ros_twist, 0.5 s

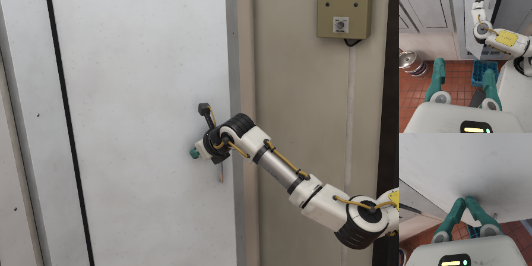R 468 -590 1439, 5 -85 -52, -96 -18 20, 0. L 286 92 1486, 43 -80 -42, -90 -35 -26, 72. Camera 1084 464 1962, -48 -80 -36, -85 53 -6

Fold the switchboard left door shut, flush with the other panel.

right_twist: {linear: {x: -0.035, y: -0.177, z: -0.023}, angular: {x: -0.04, y: -0.23, z: 0.16}}
right_gripper: {position: 0.000}
left_twist: {linear: {x: 0.000, y: -0.001, z: 0.000}, angular: {x: 0.00, y: 0.00, z: 0.00}}
left_gripper: {position: 0.072}
